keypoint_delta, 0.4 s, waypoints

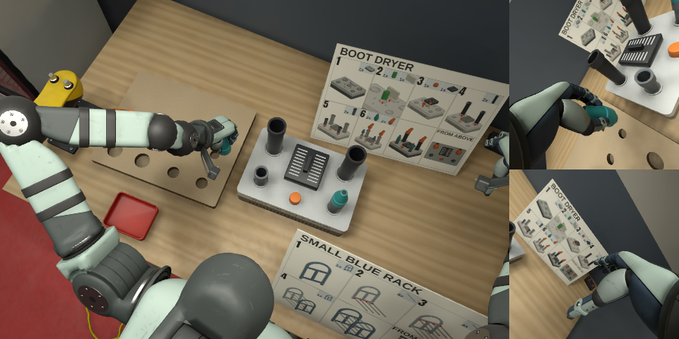R 451 750 287, 0 100 0, 24 0 97, 81, tips 13 -10 103, 18 89 104, 3 90 105, -11 90 102. L -63 932 413, 1 100 1, -67 1 -74, 22, tips 13 -22 104, 20 -54 105, 6 -59 105, -8 -36 47. Base. Camera 1124, 1 94 35, 100 -1 0

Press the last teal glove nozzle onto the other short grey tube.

R501500500499500500499500500 L571482456510500513493500487t502477492i499510497m499514494r500500500 B500500500
